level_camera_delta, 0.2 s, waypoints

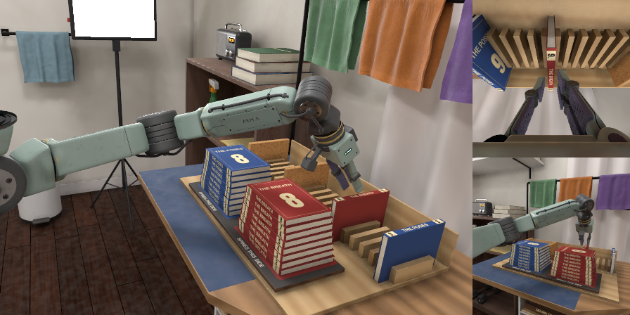R 285 365 812, 52 82 26, -44 -1 90, 23. Base. Camera 526, 2 36 93, 100 -5 0

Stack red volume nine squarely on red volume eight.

R507510503 B500500500
